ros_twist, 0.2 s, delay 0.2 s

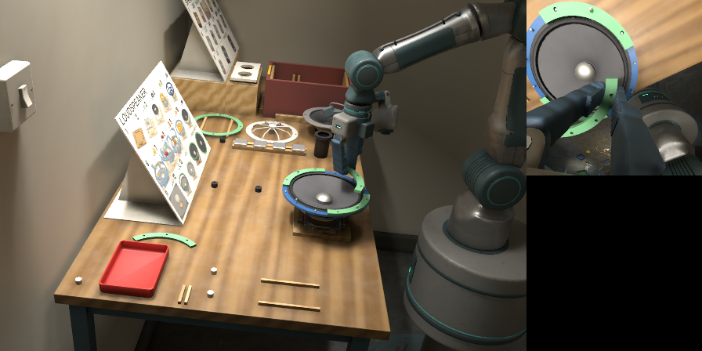R 359 193 137, -1 1 -100, -40 -92 -1, 16. Base. Camera 70 1373 762, 35 -80 -49, -90 -44 8

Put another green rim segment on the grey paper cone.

twist: {linear: {x: 0.039, y: -0.061, z: -0.046}, angular: {x: 0.00, y: 0.00, z: 0.55}}
gripper: {position: 0.013}
cmd_vel: {linear: {x: 0.000, y: 0.000}, angular: {z: 0.00}}
